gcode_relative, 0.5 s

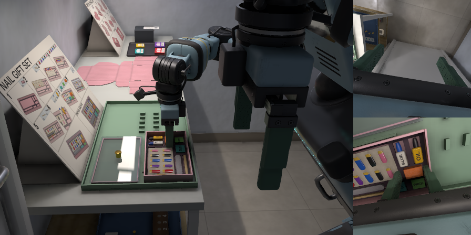R 466 -261 27, 0 0 -100, 0 -100 0, 45. L 387 261 332, 0 0 -100, 0 100 0, 110. Base. Camera 494 582 536, -5 -88 -46, -100 5 2

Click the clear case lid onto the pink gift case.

T1 G91 G1 X-0.1 Y1.4 Z9.4 A0.0 B0.0 C0.0 S38.2
